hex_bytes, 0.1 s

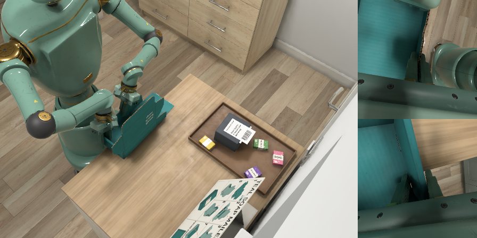R -291 1234 679, -4 88 -47, -59 -40 -70, 31. L -231 1218 827, -26 87 -42, -78 6 62, 3. Base. Camera 2061, 2 84 55, 100 -2 0

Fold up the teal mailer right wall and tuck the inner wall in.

8358047EC8E2849831C9C7FC7FC800800800800FFF800800800
